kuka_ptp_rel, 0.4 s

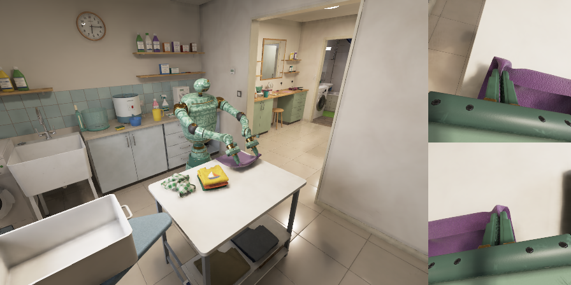R joints 79 12 -85 53 58 -61 -108, 730 -117 880, 65 -1 -76, 0 -100 2, 4. L joints 79 12 -85 53 57 -61 -108, 729 109 878, 65 -1 -76, 0 -100 1, 4. Torso joints 317. Base. Camera 1679 -1094 1637, -72 56 -40, 62 78 -2

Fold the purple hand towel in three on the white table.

R: PTP_REL {A1 -0.02, A2 -0.16, A3 -0.02, A4 -0.42, A5 0.00, A6 0.28, A7 -0.26}
R: GRIP(3.7)
L: PTP_REL {A1 -0.02, A2 -0.47, A3 0.01, A4 -0.96, A5 0.03, A6 0.47, A7 -0.53}
L: GRIP(3.5)
